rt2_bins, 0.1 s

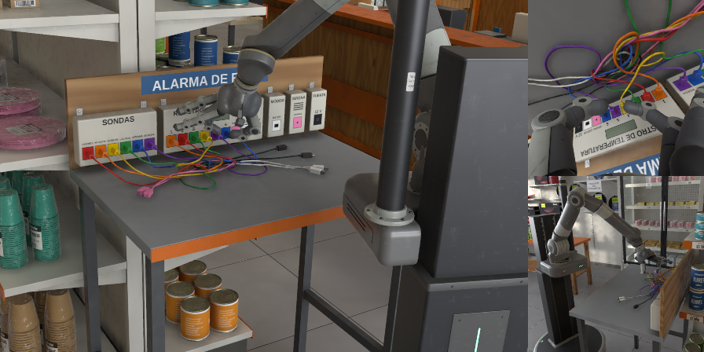R 612 357 98, 48 20 -86, 8 96 26, 23, tips 0 -24 158, 30 125 157, 0 22 160, -30 124 157. Camera -1175 636 687, 91 -20 -36, -20 -98 4

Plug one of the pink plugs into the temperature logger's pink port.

0 116 138 128 124 130 107 217 128 128 128 128 128 128 128 128 128 128 128 128
